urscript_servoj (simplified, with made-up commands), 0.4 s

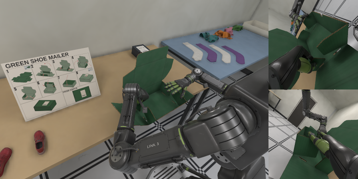R joints 17 31 -20 86 105 -79 -85, 404 -122 828, 0 56 -83, -5 83 56, 47, tips 68 89 85, 34 145 94, 6 157 98, -23 148 93, -49 124 82. L joints 30 38 -39 105 65 -65 -57, 463 123 836, 34 1 -94, -2 100 0, 0, tips 16 -40 123, 17 -51 125, 6 -45 63, -10 -43 56, -22 -42 51. Torso joints 432. Base. Camera -10 579 1516, 57 -49 -66, -57 -81 12
right: servoj([0.2966, 0.5484, -0.3416, 1.5025, 1.8275, -1.3856, -1.4786])
right: rq_move(131)
right: set_thumb([0.068, 0.089, 0.085])
right: set_index([0.034, 0.145, 0.094])
right: set_middle([0.006, 0.157, 0.098])
right: set_ring([-0.023, 0.148, 0.093])
right: set_little([-0.049, 0.124, 0.082])
left: servoj([0.5188, 0.6628, -0.6849, 1.8312, 1.1371, -1.1361, -0.9888])
left: rq_move(255)
left: set_thumb([0.016, -0.040, 0.123])
left: set_index([0.017, -0.051, 0.125])
left: set_middle([0.006, -0.045, 0.063])
left: set_ring([-0.010, -0.043, 0.056])
left: set_little([-0.022, -0.042, 0.051])
set_torso([0.432])
set_base([0.000, 0.000, 0.0000])

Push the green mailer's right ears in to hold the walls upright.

right: servoj([0.4271, 0.4867, -0.4166, 1.2650, 1.8388, -1.4801, -1.3594])
right: rq_move(122)
right: set_thumb([0.068, 0.086, 0.088])
right: set_index([0.035, 0.146, 0.093])
right: set_little([-0.050, 0.124, 0.082])
left: servoj([0.5211, 0.6568, -0.6900, 1.8130, 1.1397, -1.1377, -0.9977])
left: set_thumb([0.019, -0.075, 0.103])
left: set_index([0.027, -0.008, 0.093])
left: set_ring([-0.011, -0.042, 0.056])
set_base([0.000, 0.000, 0.0002])
